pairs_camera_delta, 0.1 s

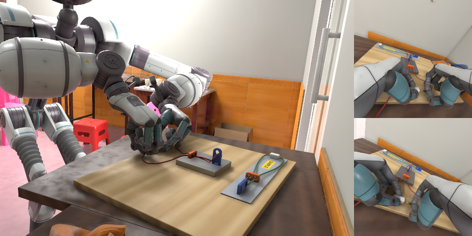R -83 98 755, 3 98 20, 73 12 -68, 0, tips 24 48 133, 28 66 135, 9 55 79. L -43 77 805, -44 68 -58, -87 -17 46, 1, tips 23 -43 153, 24 -72 154, 9 -56 78. Base. Camera 1078, 6 -97 -24

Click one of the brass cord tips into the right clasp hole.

R: position x=+2 y=+1 z=+0 rotation rx=+0.1 ry=-1.0 rz=-0.2 grip=+1 thumb thumb_x=+1 thumb_y=+5 thumb_z=-3 index index_x=+1 index_y=-4 index_z=-3 middle middle_x=+0 middle_y=+0 middle_z=+0 | L: position x=+0 y=+0 z=+0 grip=-1 thumb thumb_x=+1 thumb_y=-16 thumb_z=-5 index index_x=+3 index_y=+17 index_z=-6 middle middle_x=+0 middle_y=+0 middle_z=+0 | base forward=+0 left=+0 turn_left=+0.0
